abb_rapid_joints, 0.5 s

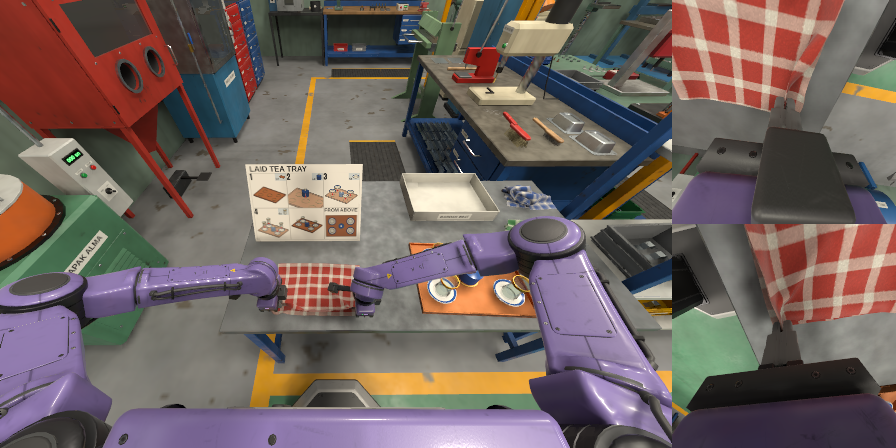R joints 89 27 54 111 52 67 -17, 380 -77 827, 6 0 -100, 100 0 6, 2. L joints 74 54 70 116 -96 -77 3, 394 190 828, 5 0 -100, -100 0 -5, 3. Torso joints 830. Base. Head 0 50. Camera 127 0 1542, 64 0 -77, 0 -100 0
T_ROB_R: MoveAbsJ [89.0,26.5,54.3,111.4,52.0,67.0,-16.6], vmax, fine, tool0;
T_ROB_R: g_MoveTo 1.9;
T_ROB_L: MoveAbsJ [74.0,53.5,70.3,116.4,-96.3,-77.1,3.1], vmax, fine, tool0;
T_ROB_L: g_MoveTo 2.7;
Set_torso [830.1];
Set_base [0.0,0.0,0.0];
Set_head [0.1,50.0];

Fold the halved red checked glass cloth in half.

T_ROB_R: MoveAbsJ [87.0,25.9,54.2,109.7,54.5,66.2,-18.3], vmax, fine, tool0;
T_ROB_R: g_MoveTo 0.0;
T_ROB_L: MoveAbsJ [73.0,52.5,69.2,114.8,-94.5,-75.9,1.6], vmax, fine, tool0;
T_ROB_L: g_MoveTo 2.6;
